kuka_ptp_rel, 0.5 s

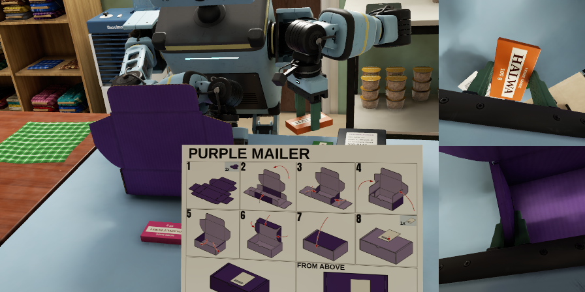R joints 118 -8 -80 72 50 -90 78, 607 119 41, 50 1 -87, -3 -100 -2, 9. L joints 150 58 -98 104 105 -99 -8, 507 319 149, 0 0 -100, -82 -58 0, 57. Torso joints 251. Base. Camera 1637 421 695, -85 -25 -47, -23 97 -10

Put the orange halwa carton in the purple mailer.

R: PTP_REL {A1 -0.01, A2 -0.01, A3 0.00, A4 -0.06, A5 0.01, A6 0.04, A7 -0.04}
R: GRIP(1.5)
L: PTP_REL {A1 -0.02, A2 -0.03, A3 -0.01, A4 -0.06, A5 -0.01, A6 0.01, A7 -0.02}
L: GRIP(47.8)
SET_base({forward 16.3, left -16.2, turn_left 8.29})
